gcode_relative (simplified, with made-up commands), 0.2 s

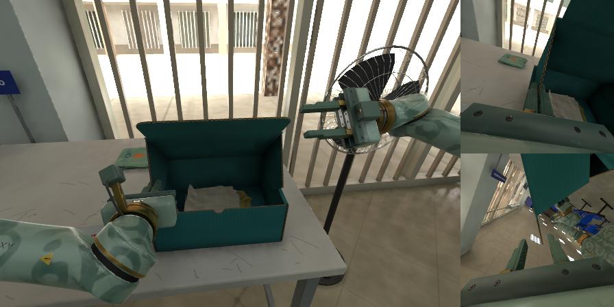R 590 -217 293, 0 100 0, -68 -1 -73, 41. L 608 96 155, 97 -2 -23, -2 -100 3, 2. Base. Head -8 30. Camera 225 -13 446, 86 -12 -50, -14 -99 0

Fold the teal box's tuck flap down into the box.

T1 G91 G1 X-4.8 Y4.5 Z2.9 A0.1 B0.3 C-0.2 S36.8
T2 G91 G1 X0.0 Y0.0 Z0.0 A0.0 B0.0 C0.0 S0.0
